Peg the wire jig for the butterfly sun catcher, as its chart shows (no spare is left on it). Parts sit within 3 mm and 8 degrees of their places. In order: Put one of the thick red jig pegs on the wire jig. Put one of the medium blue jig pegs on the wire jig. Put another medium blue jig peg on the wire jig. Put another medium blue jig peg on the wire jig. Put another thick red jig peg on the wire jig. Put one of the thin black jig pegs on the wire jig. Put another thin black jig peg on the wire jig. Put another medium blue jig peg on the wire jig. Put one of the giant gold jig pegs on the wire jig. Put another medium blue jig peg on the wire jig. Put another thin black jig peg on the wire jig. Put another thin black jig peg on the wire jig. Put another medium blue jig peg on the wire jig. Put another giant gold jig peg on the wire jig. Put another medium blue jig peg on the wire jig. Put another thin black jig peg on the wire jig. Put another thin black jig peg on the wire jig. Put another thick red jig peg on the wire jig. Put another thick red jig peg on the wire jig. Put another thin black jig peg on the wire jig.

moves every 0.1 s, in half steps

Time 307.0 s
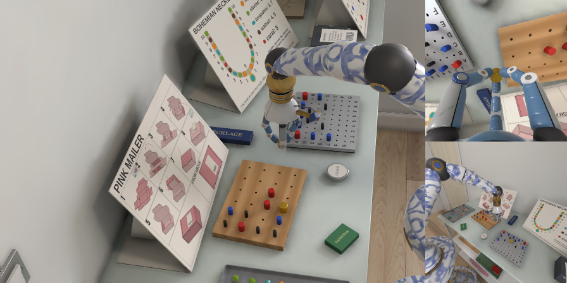C542 R517774551500600500411500454017t500485646i513508647m485509646e564678493

R572500572500524500500m510495496e508492530
R572500575500524500500m509495496
R572500575500524497500
R574498574500522497500
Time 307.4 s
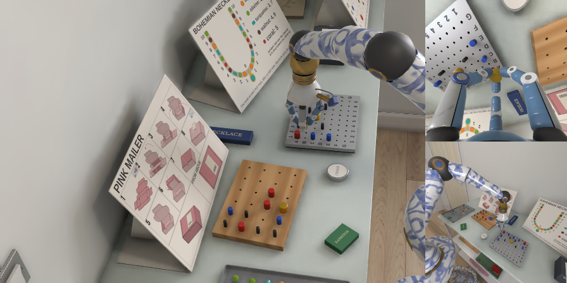C542 R533774568500600499404500471017t500485646i514508647m485509646e566677501

R572500572501518499500
R572502572500514500500
R566506567500510500500e503510545
R559514560
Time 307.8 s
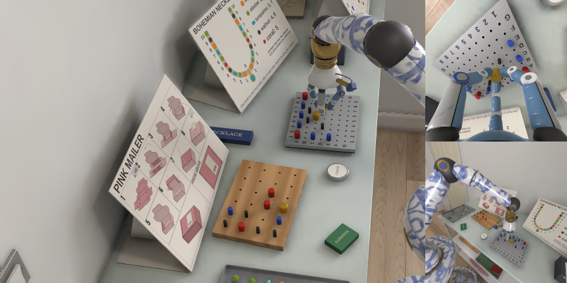C542 R548776583500600499402500480017t500485646i514508647m485509646e568677511

R543526545
R529534530
R515534514501500499500
R504528504
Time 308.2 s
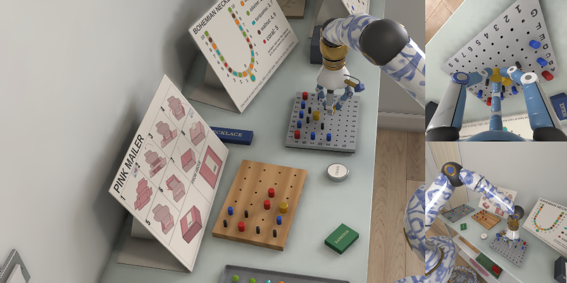C542 R554783589500600500402500481017t500485646i514508647m485509646e567680518

R500520500
R500514500
hold
hold
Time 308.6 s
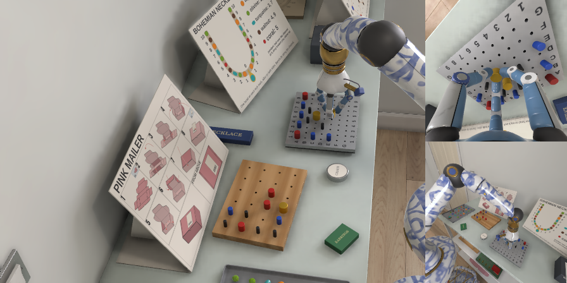C542 R554785589500600500402500481017t500485646i514508647m485509646e566682519

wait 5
R500500500
R501502499
R503504497
R501508499
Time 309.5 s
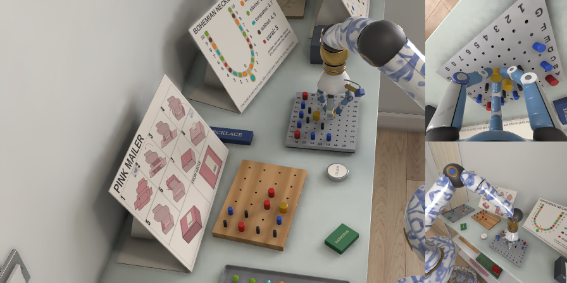C542 R554786588500600500402500481017t500485646i514508647m485509646e566682519

R500510500
R500510500
R500510500
R500510500
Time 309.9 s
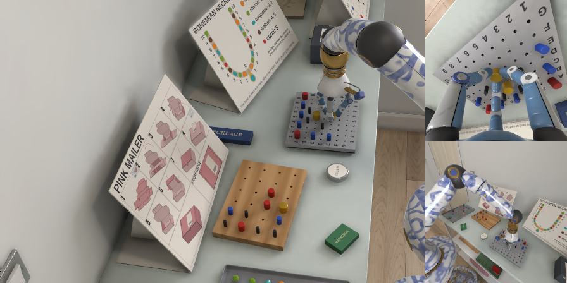C542 R554788588500600500402500481017t500485646i514508647m485509646e566683520

R500508500
hold
Rt500508497i488493494m511494495
Rt500509496i487492493m512493494
Rt500510495i486491491m513493493
R500502500t500505498i493495496m507496497
Rt500499500i500500501m500500501
R500500500i501501500m499501500
Rt500498500i501501500m498501500
Rt500498499i502501499m498501499
Rt500497500i502501500m498501500
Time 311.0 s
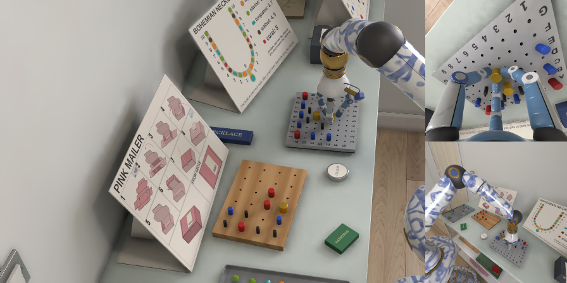C542 R554789588500600500402500481021t500482646i515509647m483510646e566683520

R500496500t500495500i506503500m496502500
R500488500i505503500m497502500
R500474500t500497500i503502500m498501500
R500460497e505486485
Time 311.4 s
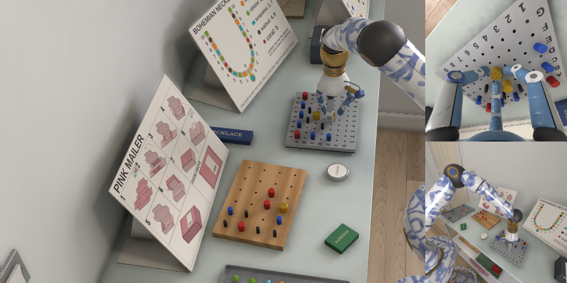C542 R554786588500600500402500481031t500477646i520512647m480512646e567682519

R491456481500498500500
R476462452500496500500
R464474430500492500500
R459488416500488500500
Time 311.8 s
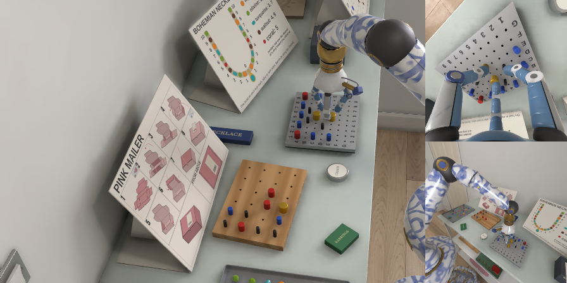C542 R549778579500600500403500477031t500477646i520512647m479512646e569676510

R456498408499486499500
R454500407499482499500e506486441
R453500408497480500500e507488442
R454500407497480500500e513488448
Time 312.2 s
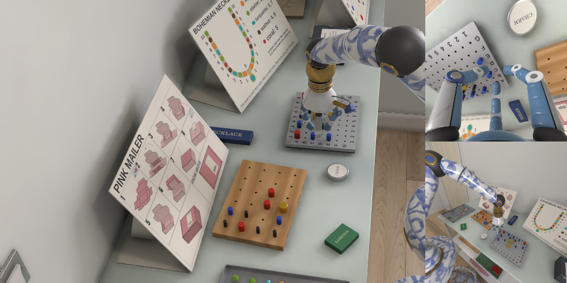C542 R539777559500600500406500465031t500477646i520512647m479512646e571672496

R456500408499478501500e514490453
R454500410500478500500
R453500408500478500500
R454500407497478500500
